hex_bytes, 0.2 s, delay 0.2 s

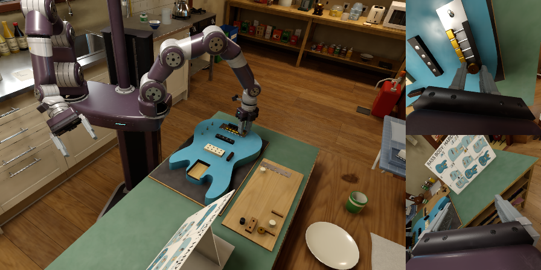R -376 594 678, 61 49 -62, -79 37 -49, 94. L 245 749 1017, 0 100 -1, 88 0 47, 31. Base. Camera 1684, 4 61 79, 100 -6 0

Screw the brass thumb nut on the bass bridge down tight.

8008008008008008000008008008008068019F4DE2800800800
